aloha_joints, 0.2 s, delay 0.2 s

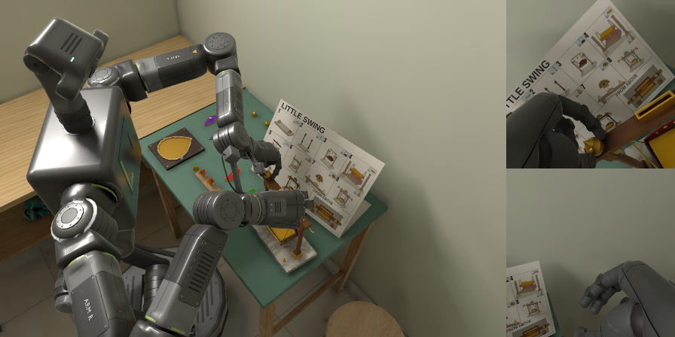R joints 105 73 -81 131 -112 61 -92, 442 -201 433, 29 50 -82, 95 -22 20, 22, tips 15 28 125, 24 65 126, 7 65 125, -10 40 66, -22 39 60. L joints 97 17 -98 112 -119 100 -61, 429 25 249, 0 -1 -100, -91 -42 1, 0, tips 4 -39 124, 28 -61 125, 7 -44 69, -10 -40 62, -21 -41 56. Torso joints 354. Base. Camera 297 -648 1110, 9 63 -77, 99 -13 0
[1.692, 0.289, -1.719, 1.946, -2.071, 1.738, -1.065, 0.00, 0.004, -0.039, 0.124, 0.028, -0.061, 0.125, 0.007, -0.044, 0.069, -0.010, -0.040, 0.062, -0.021, -0.041, 0.056, 1.826, 1.274, -1.421, 2.283, -1.960, 1.065, -1.610, 0.23, 0.015, 0.028, 0.125, 0.024, 0.065, 0.126, 0.007, 0.065, 0.125, -0.010, 0.040, 0.066, -0.022, 0.039, 0.060, 0.354, 0.000, 0.000, 0.000]

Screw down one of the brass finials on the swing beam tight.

[1.691, 0.290, -1.720, 1.947, -2.073, 1.737, -1.066, 0.12, 0.013, -0.030, 0.124, 0.018, -0.070, 0.125, 0.007, -0.044, 0.068, -0.010, -0.040, 0.062, -0.021, -0.041, 0.056, 1.826, 1.273, -1.422, 2.282, -1.960, 1.065, -1.610, 0.23, 0.015, 0.028, 0.125, 0.024, 0.065, 0.126, 0.007, 0.065, 0.125, -0.010, 0.040, 0.066, -0.021, 0.039, 0.060, 0.354, 0.000, 0.000, 0.000]
